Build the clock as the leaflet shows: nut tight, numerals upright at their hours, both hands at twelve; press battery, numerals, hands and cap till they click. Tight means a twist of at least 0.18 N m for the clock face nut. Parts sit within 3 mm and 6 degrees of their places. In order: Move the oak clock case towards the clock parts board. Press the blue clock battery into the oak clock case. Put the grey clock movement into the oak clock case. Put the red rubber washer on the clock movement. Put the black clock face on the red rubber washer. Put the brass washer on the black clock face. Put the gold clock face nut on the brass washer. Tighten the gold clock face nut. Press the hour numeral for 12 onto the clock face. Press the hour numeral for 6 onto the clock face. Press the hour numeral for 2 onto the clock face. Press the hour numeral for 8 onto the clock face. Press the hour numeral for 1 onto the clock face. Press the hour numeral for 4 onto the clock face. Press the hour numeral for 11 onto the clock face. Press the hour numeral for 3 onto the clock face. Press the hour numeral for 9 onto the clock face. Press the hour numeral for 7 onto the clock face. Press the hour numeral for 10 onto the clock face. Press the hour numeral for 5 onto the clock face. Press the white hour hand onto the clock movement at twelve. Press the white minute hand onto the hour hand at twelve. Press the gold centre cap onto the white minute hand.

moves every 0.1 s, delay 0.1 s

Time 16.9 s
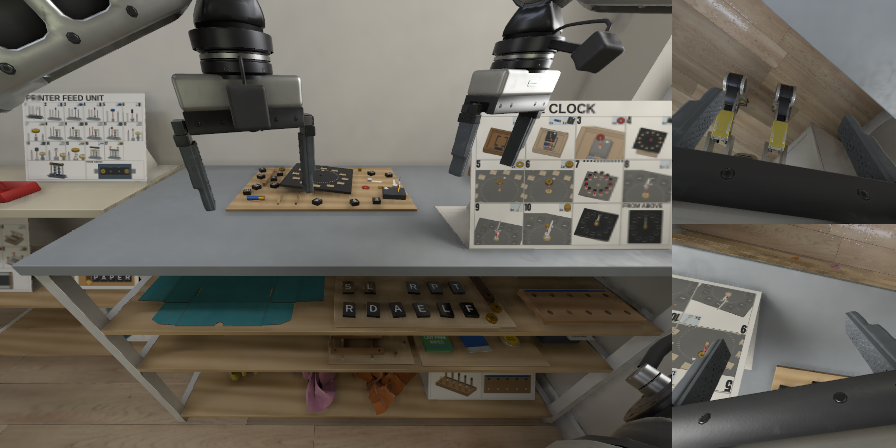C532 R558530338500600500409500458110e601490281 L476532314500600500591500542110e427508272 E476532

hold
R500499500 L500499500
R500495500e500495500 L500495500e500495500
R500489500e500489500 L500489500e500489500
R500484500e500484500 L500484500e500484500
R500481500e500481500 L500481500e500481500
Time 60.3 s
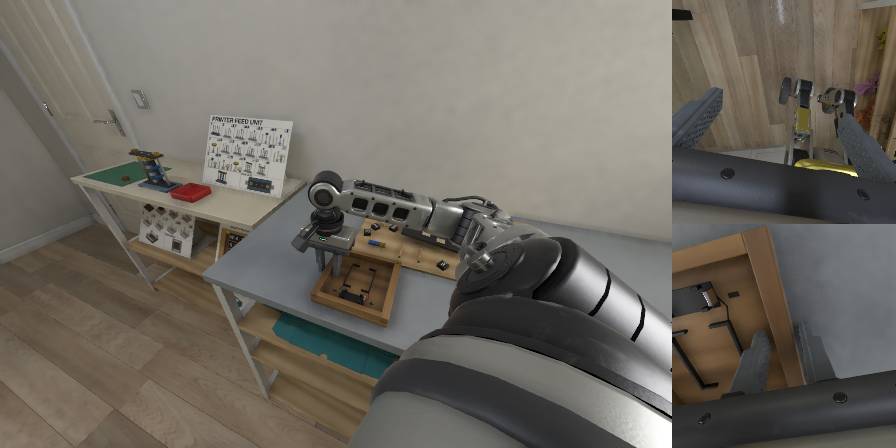C535 R495602346501600499407501537029e564560334 L393531226500600500565500576110e398505161 E451534

R500483500e502489504
R500490500e501492503
Re501497501
hold
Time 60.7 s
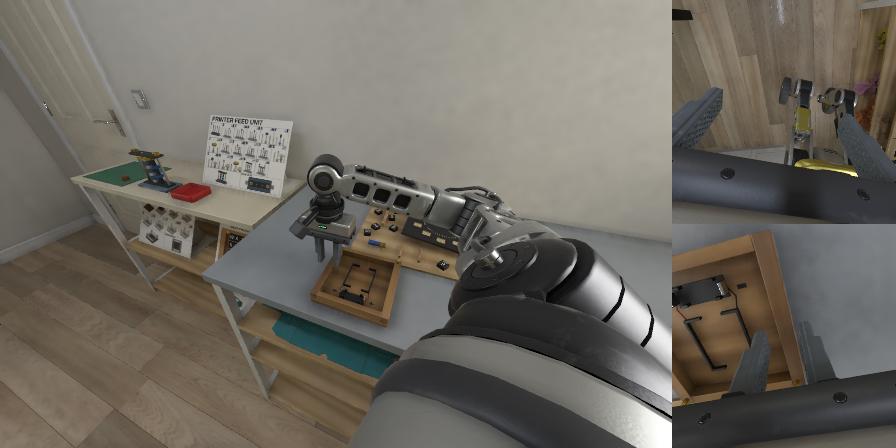C535 R495594347501600500407501537029e564556336 L393531226500600500565500576110e398505161 E451534

hold
hold
Re503490502
Re505482503
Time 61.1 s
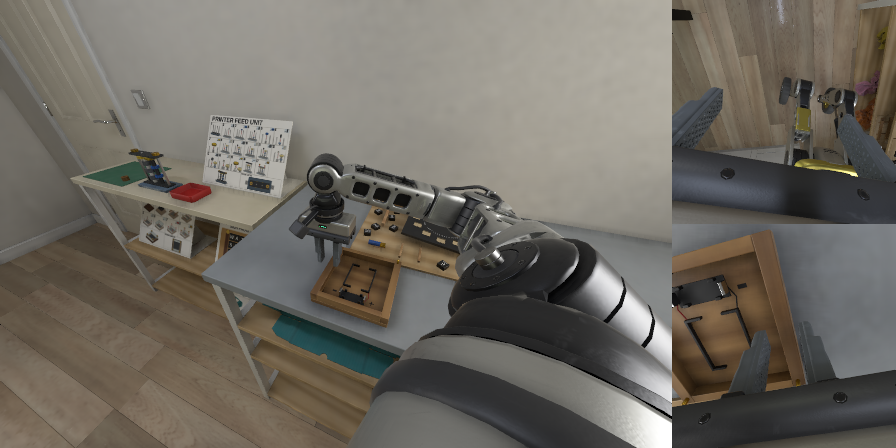C535 R495594347501600499407501537029e564556336 L393531227500600500565500576110e398505161 E451534

Re505481503
Re504484502
Re502485502
Re502486502
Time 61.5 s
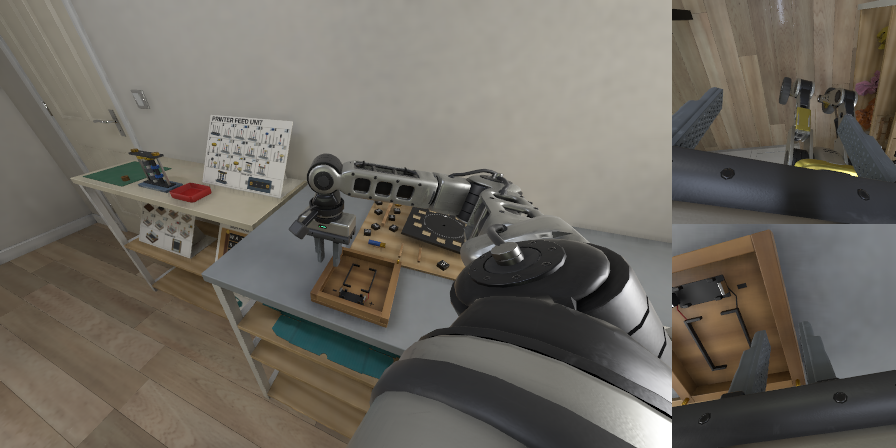C535 R495595346501600499407501537029e565549337 L393531227500600500565500576110e398505161 E451534

Re503488501
Re501488501
hold
Re501490501
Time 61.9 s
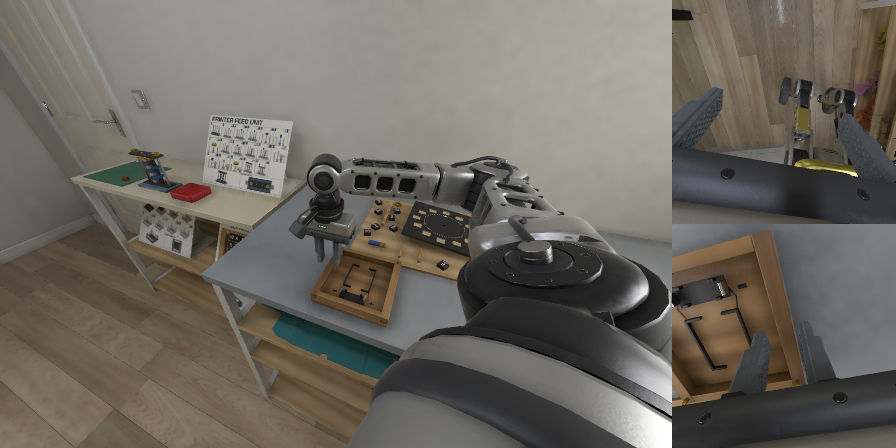C535 R495595347501600499407501537029e566543338 L393531227500600500565500576110e398505161 E451534

hold
Re502489500
Re501489501
Re501487500 Le500500500
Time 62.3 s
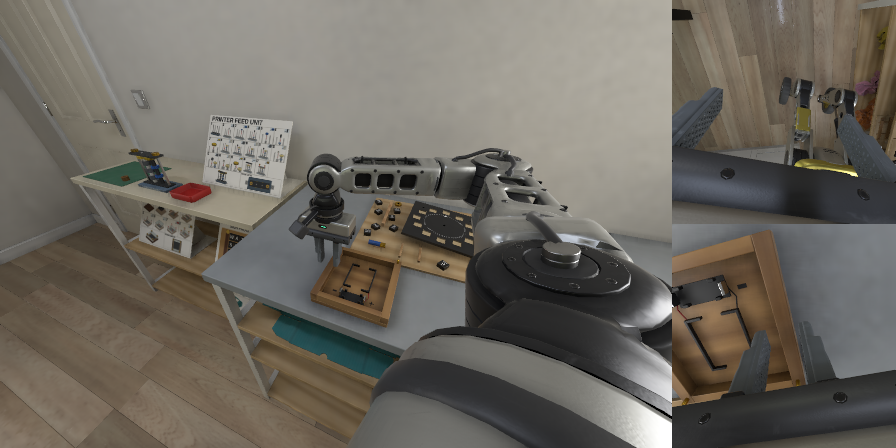C535 R495595346501600499407501537029e566540338 L393531226500600500565500576110e398505161 E451534

hold
hold
hold
hold
R505497504500493500500
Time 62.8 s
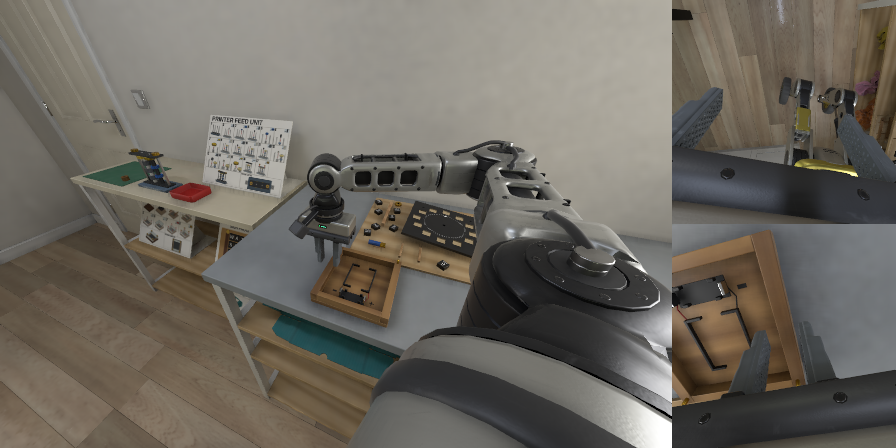C535 R495594346501600499407501537029e566536338 L393531226500600500565500576110e398505161 E451534

R511494509500485500497
R520495517500474501500
R528498523500464500500
R533500527500457500500
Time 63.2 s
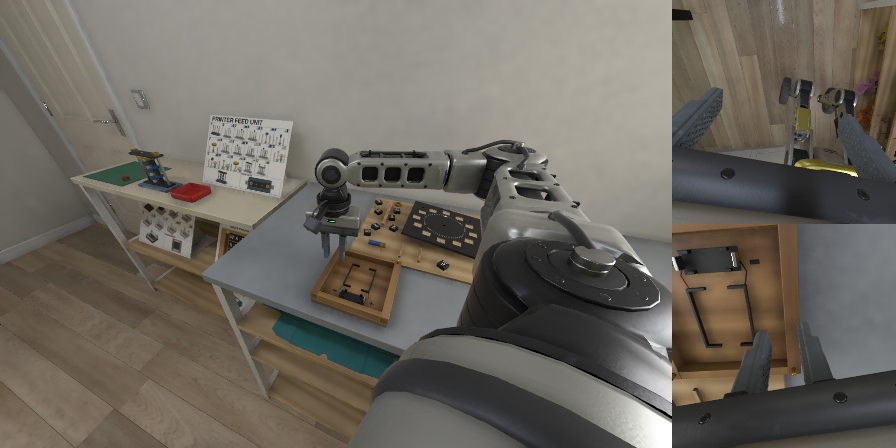C535 R500593351500600499401500515026e570536336 L393531226500600500565500576110e398505161 E451534

R534501530500452500500
R536503531501451500500
R536504530501451500500
R533505527500456500500
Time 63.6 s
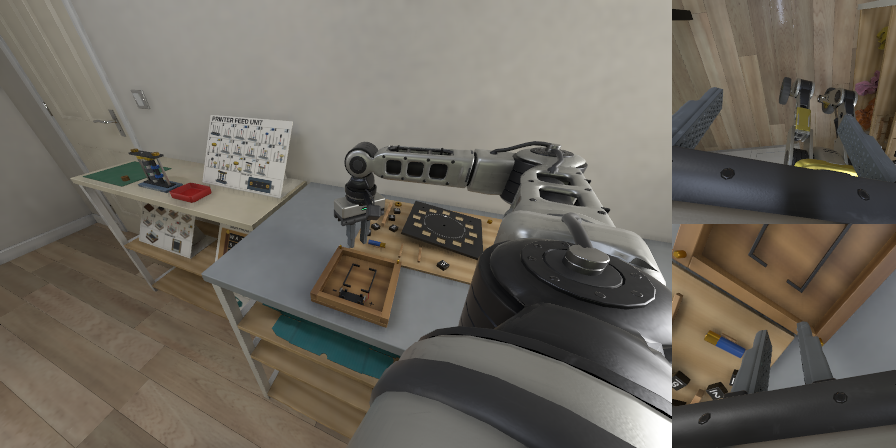C535 R515593363500600500414500449026e579535330 L393531226500600500565500576110e398505161 E451534

R528507523500462500500
R520509517501472500500
R513511511501481499500
R507508506501490499500
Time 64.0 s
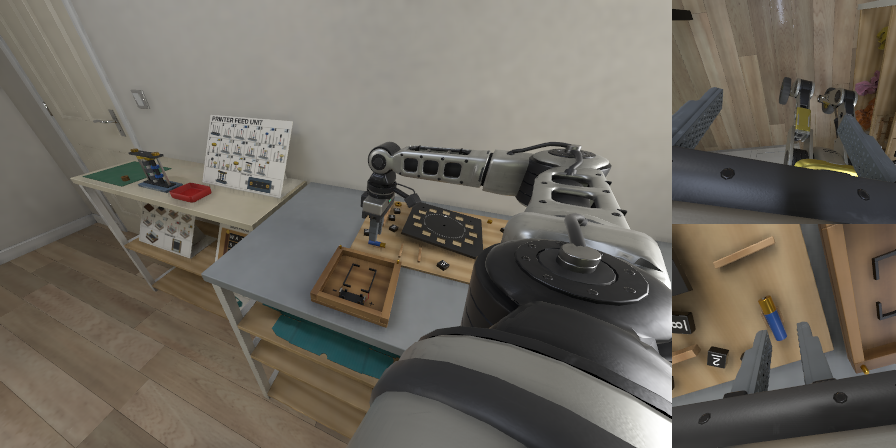C535 R526596373500600500452500412026e582535327 L393531226500600500565500576110e398505161 E451534

hold
R500500500500500500500
hold
hold
R500505499
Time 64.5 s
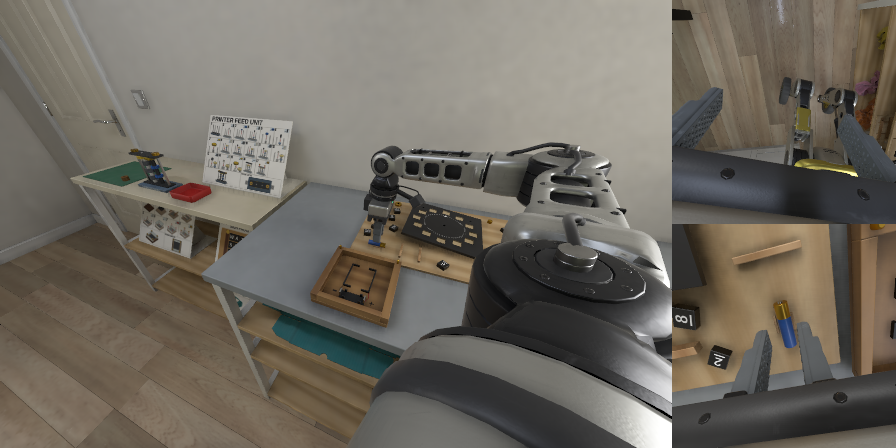C535 R529598375500600500463501407026e582535327 L393531226500600500565500576110e398505161 E451534

R500511498
R501513498
R500511499
R500506500
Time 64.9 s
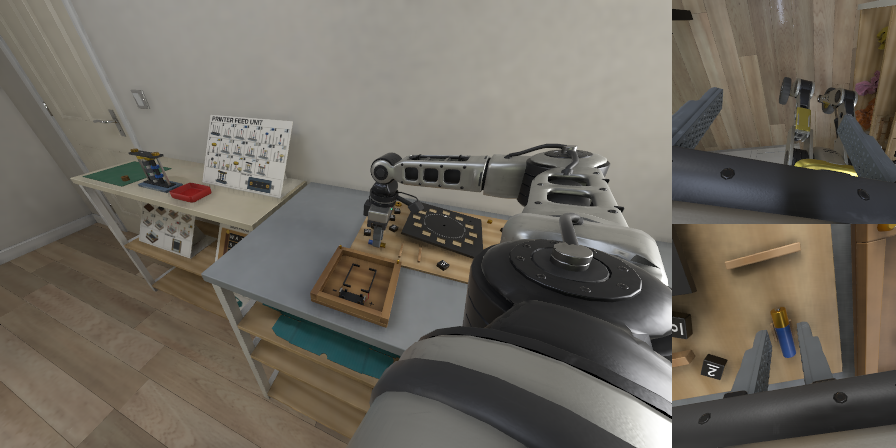C535 R529603374500600500463501407026e582535327 L393531226500600500565500576110e398505161 E451534

hold
R500501500
R500500500500500500474
R500500500
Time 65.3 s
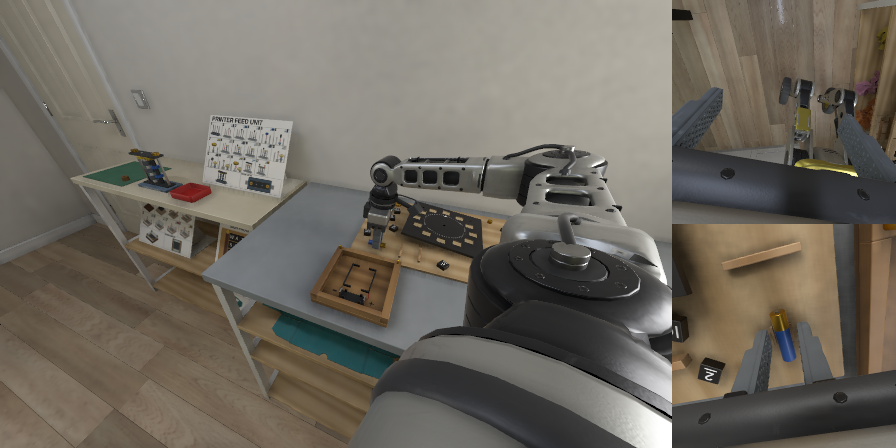C535 R529604374500600500463501407026e582535328 L393531226500600500565500576110e398505161 E451534

hold
hold
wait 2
R500491499
R498481496
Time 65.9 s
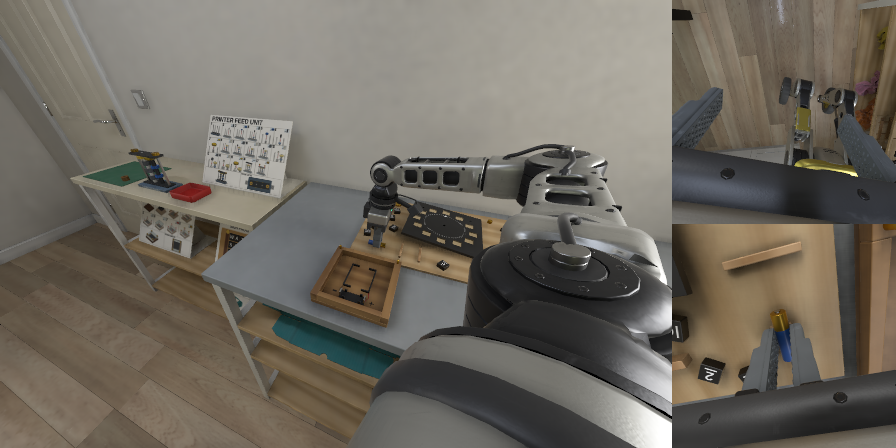C535 R529603374500600500463501407014e582535328 L393531226500600500565500576110e398505161 E451534

R492477482
R484479465
R478485452
R475492444
